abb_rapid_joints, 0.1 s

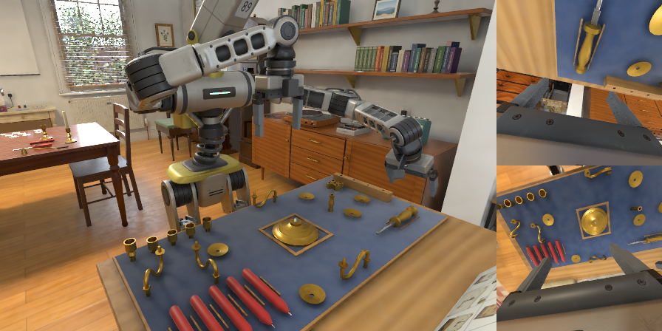R joints 102 14 -76 86 -79 107 -108, 425 -15 1163, 0 0 -100, -5 100 0, 110. L joints 78 37 -84 59 -125 96 -66, 565 401 954, -2 50 -87, -100 -4 0, 110. Torso joints 463. Base. Camera 941 -453 1316, -78 52 -35, 56 83 -1
T_ROB_R: MoveAbsJ [102.0,13.9,-76.3,86.1,-79.0,107.2,-107.6], vmax, fine, tool0;
T_ROB_R: g_MoveTo 110.0;
T_ROB_L: MoveAbsJ [78.2,36.8,-84.1,58.6,-124.7,96.3,-66.4], vmax, fine, tool0;
T_ROB_L: g_MoveTo 110.0;
Set_torso [463.4];
Set_base [0.0,0.0,0.0];

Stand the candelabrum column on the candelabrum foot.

T_ROB_R: MoveAbsJ [102.1,13.8,-76.3,86.0,-79.0,107.1,-107.5], vmax, fine, tool0;
T_ROB_L: MoveAbsJ [76.9,36.3,-84.6,57.9,-125.3,94.8,-65.6], vmax, fine, tool0;
T_ROB_L: g_MoveTo 86.0;
Set_base [0.0,-0.1,0.0];
